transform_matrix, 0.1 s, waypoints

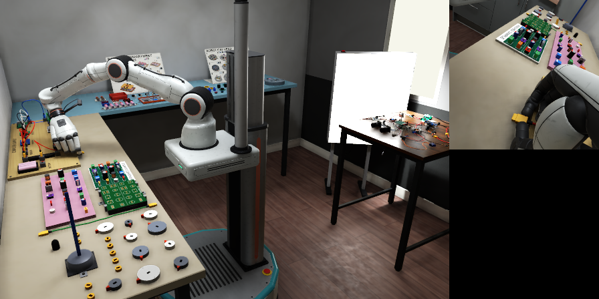R 524 -342 850, -18 2 -98, -2 100 2, 1, tips 26 49 154, 26 80 156, 9 61 100, -14 58 90, -30 56 81. Base. Camera 611 1348 1516, -41 -82 -39, -89 45 -2
matrix: -0.984 -0.018 -0.179 0.524 -0.022 1.000 0.020 -0.342 0.178 0.024 -0.984 0.850; gripper: 0.001; thumb: 0.026 0.049 0.154; index: 0.026 0.080 0.156; middle: 0.009 0.061 0.100; ring: -0.014 0.058 0.090; little: -0.030 0.056 0.081
base: 0.000 0.000 0.000

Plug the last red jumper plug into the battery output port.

matrix: -0.985 -0.023 -0.173 0.524 -0.028 0.999 0.027 -0.341 0.173 0.031 -0.985 0.848; gripper: 0.000; thumb: 0.027 0.066 0.146; index: 0.029 0.065 0.147; middle: 0.009 0.061 0.096; ring: -0.014 0.059 0.086; little: -0.030 0.057 0.077
base: 0.000 0.001 0.000
